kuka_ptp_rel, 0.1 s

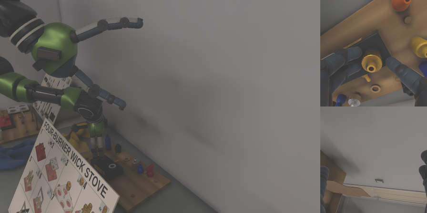R joints 5 13 127 0 -104 0, 651 -272 471, 97 -8 -24, 24 -2 97, 126, tips 0 -75 146, 12 74 147, -12 74 147. L joints -21 20 63 -36 -95 -70, 555 105 62, 2 -4 -100, 3 100 -4, 34, tips 0 26 146, 12 -25 147, -12 -25 147. Torso joints 826. Base. Camera 632 -699 562, 17 91 -37, 98 -19 0

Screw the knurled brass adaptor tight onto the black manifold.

L: PTP_REL {A1 1.07, A2 0.66, A3 -0.85, A4 5.60, A5 -3.20, A6 10.84}
L: GRIP(34.0)
